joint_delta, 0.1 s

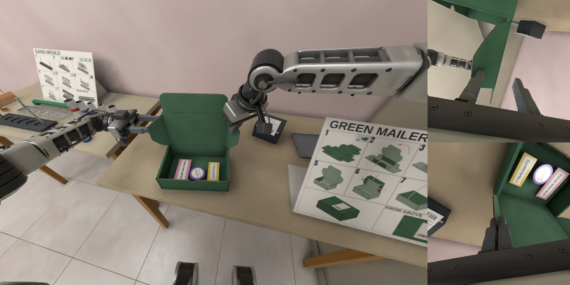R joints 102 29 -101 103 -94 67 41, 477 -42 183, 28 20 -94, -57 82 0, 2. L joints 56 48 -65 53 -16 90 -105, 502 238 170, -2 -100 1, 100 -2 0, 53. Torso joints 407. Base. Head 3 46. Camera 121 4 482, 70 4 -72, 5 -100 0

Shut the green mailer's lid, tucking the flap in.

R501500500500501501500498 L505487484556490468510500 T499 B500500500
